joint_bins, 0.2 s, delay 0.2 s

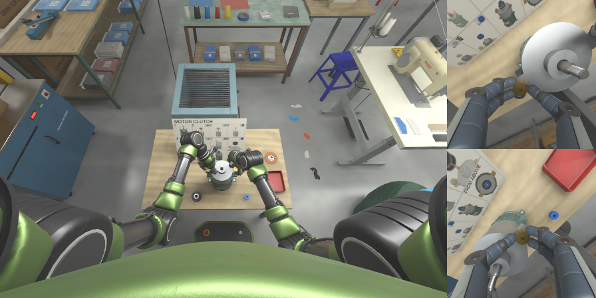R joints -20 -9 99 18 -54 150, 431 -62 943, 0 0 -100, -72 -70 1, 16, tips 0 -17 146, 12 16 148, -12 16 147. L joints -13 3 86 37 -106 69, 427 79 943, 0 0 -100, -63 -77 0, 18, tips 0 18 145, 12 -17 146, -12 -17 147. Torso joints 838. Base. Head 0 63. Camera 96 0 1824, 45 0 -89, 0 -100 0

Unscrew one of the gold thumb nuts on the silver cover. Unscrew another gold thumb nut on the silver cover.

133 142 113 142 74 56 0 128 136 124 128 122 126 128 122 125 123 113 143 115 184 200 0 128 119 123 128 135 125 128 137 125 128 128 128 128 128 128
